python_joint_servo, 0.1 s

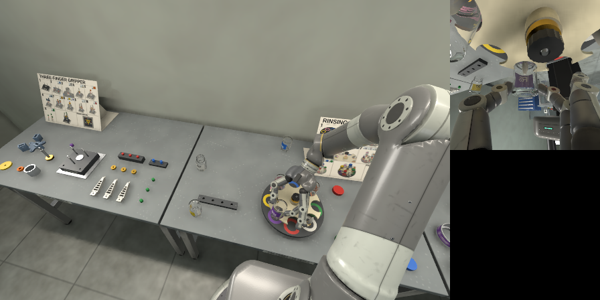R joints 18 39 15 110 -13 82 91, 410 52 135, -56 36 -74, -56 -82 3, 44, tips 0 -35 175, 30 101 174, 0 33 178, -30 96 176. Torso joints 747. Base. Camera 16 176 855, 64 17 -75, 25 -97 0
arm.servo_j([0.307, 0.678, 0.256, 1.928, -0.220, 1.435, 1.589])
arm.gripper.move(0.044)
arm.move_thumb(0.000, -0.035, 0.175)
arm.move_index(0.030, 0.101, 0.174)
arm.move_middle(0.000, 0.033, 0.178)
arm.move_ring(-0.030, 0.096, 0.176)
torso.move(0.747)
base.move(0.000, 0.000, 0.000)

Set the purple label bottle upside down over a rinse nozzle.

arm.servo_j([0.305, 0.687, 0.253, 1.928, -0.216, 1.422, 1.592])
arm.gripper.move(0.029)
arm.move_thumb(0.000, -0.014, 0.169)
arm.move_index(0.030, 0.107, 0.170)
arm.move_middle(0.000, 0.000, 0.166)
arm.move_ring(-0.030, 0.095, 0.176)
